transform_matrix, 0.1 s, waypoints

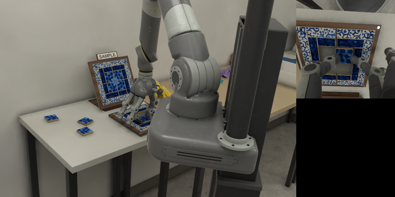R 268 -403 844, 0 0 -100, 64 77 0, 26, tips 0 -27 176, 30 107 170, 0 22 179, -30 107 170. Base. Camera 53 917 1482, 14 -91 -39, -98 -17 6
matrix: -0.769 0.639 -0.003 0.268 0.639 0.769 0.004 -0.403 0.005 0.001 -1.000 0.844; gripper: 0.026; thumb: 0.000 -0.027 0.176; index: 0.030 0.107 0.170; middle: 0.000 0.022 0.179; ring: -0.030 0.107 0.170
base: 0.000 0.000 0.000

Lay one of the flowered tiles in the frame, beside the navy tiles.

matrix: -0.773 0.634 0.001 0.268 0.634 0.773 -0.002 -0.402 -0.002 -0.001 -1.000 0.841; gripper: 0.011; thumb: 0.000 -0.022 0.174; index: 0.030 0.106 0.170; middle: 0.000 0.016 0.176; ring: -0.030 0.106 0.170
